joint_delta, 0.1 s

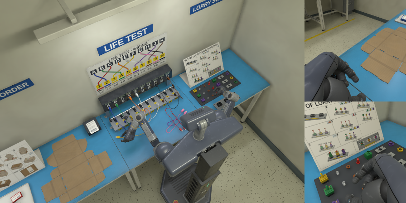R joints 79 23 -15 102 45 -87 15, 395 -516 173, 50 41 -76, 63 -77 0, 12, tips 15 28 124, 15 66 125, 7 43 74, -10 40 66, -21 39 60. L joints -17 30 17 87 -68 -115 130, 459 356 154, 36 53 -76, 82 -57 0, 13, tips 15 -27 124, 15 -66 125, 6 -43 74, -10 -40 66, -21 -39 60. Torso joints 600. Base. Camera -351 488 1855, 48 -25 -84, -53 -85 -5

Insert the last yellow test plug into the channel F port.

R498495498514496497506499t499501500i500500500m500500500r500500500l500500500 L506498504500504507497499t501501500i500500500m500500500r500500500l500500499 B500480500
